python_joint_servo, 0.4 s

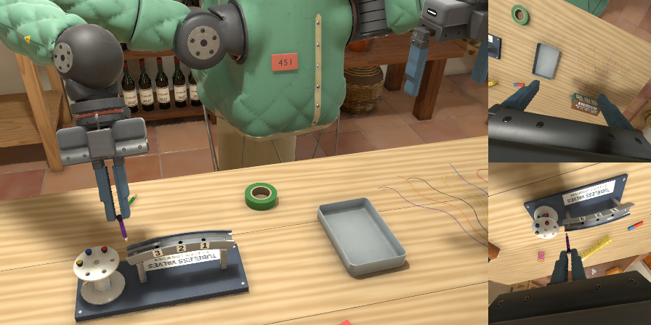R joints 10 113 -2 127 92 -59 48, 618 -507 161, 51 -3 -86, 14 99 4, 8. L joints 117 28 -87 105 117 -98 79, 641 -12 283, 0 0 -100, 0 100 0, 110. Torso joints 448. Camera 1125 -505 588, -76 27 -59, 34 94 0
right.servo_j([0.176, 1.975, -0.041, 2.218, 1.613, -1.031, 0.846])
right.gripper.move(0.008)
left.servo_j([2.047, 0.497, -1.523, 1.831, 2.046, -1.717, 1.382])
left.gripper.move(0.110)
torso.move(0.448)

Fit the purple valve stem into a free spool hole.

right.servo_j([0.207, 1.969, -0.118, 2.220, 1.551, -1.028, 0.831])
right.gripper.move(0.000)
left.servo_j([2.047, 0.497, -1.523, 1.831, 2.045, -1.717, 1.381])
